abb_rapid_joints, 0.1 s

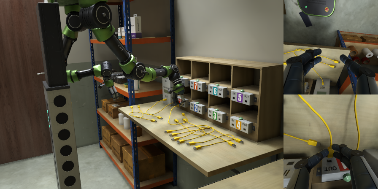R joints -21 33 56 -32 -89 -76, 655 -44 927, 10 17 -98, -18 97 15, 8, tips 0 -13 143, 12 11 146, -12 12 146. L joints -28 -35 135 -43 -104 -66, 284 219 977, 27 0 -96, 0 100 0, 46, tips 0 32 145, 12 -32 146, -12 -31 146. Torso joints 755. Base. Camera -248 -1444 1402, 40 89 -23, 91 -42 -5
T_ROB_R: MoveAbsJ [-21.0,32.9,55.9,-31.9,-88.9,-75.7], vmax, fine, tool0;
T_ROB_R: g_MoveTo 7.7;
T_ROB_R: Set_thumb [0.0,-13.4,143.2];
T_ROB_R: Set_index [11.5,10.9,145.8];
T_ROB_R: Set_middle [-11.5,11.9,146.4];
T_ROB_L: MoveAbsJ [-27.6,-34.9,135.4,-43.4,-104.3,-66.2], vmax, fine, tool0;
T_ROB_L: g_MoveTo 46.3;
T_ROB_L: Set_thumb [0.0,32.1,145.0];
T_ROB_L: Set_index [11.5,-31.6,146.1];
T_ROB_L: Set_middle [-11.5,-31.1,146.3];
Set_torso [754.6];
Set_base [0.0,0.0,0.0];

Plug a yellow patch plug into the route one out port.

T_ROB_R: MoveAbsJ [-20.7,34.5,53.1,-32.0,-87.8,-75.3], vmax, fine, tool0;
T_ROB_R: g_MoveTo 0.0;
T_ROB_R: Set_thumb [0.0,3.7,135.2];
T_ROB_R: Set_index [11.5,-4.2,138.8];
T_ROB_R: Set_middle [-11.5,-5.1,138.3];
T_ROB_L: MoveAbsJ [-27.6,-35.0,135.4,-43.4,-104.3,-66.1], vmax, fine, tool0;
T_ROB_L: g_MoveTo 46.5;
T_ROB_L: Set_thumb [0.0,32.7,145.1];
T_ROB_L: Set_middle [-11.5,-31.4,146.3];
Set_base [0.0,-0.1,0.0];
